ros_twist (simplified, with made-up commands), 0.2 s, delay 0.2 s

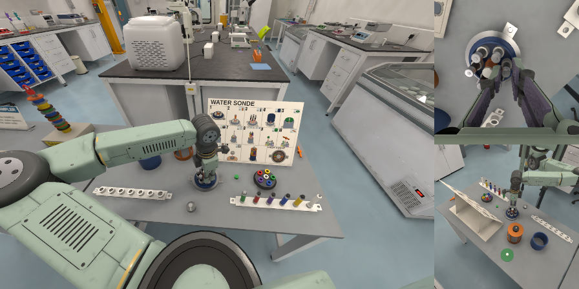R 560 -62 76, 3 1 -100, -98 -20 -3, 17. Base. Camera 235 -20 581, 68 -17 -71, -24 -97 0

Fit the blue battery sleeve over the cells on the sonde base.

twist: {linear: {x: 0.022, y: 0.030, z: 0.106}, angular: {x: 0.00, y: 0.00, z: -0.09}}
gripper: {position: 0.027}
cmd_vel: {linear: {x: 0.000, y: 0.000}, angular: {z: 0.00}}
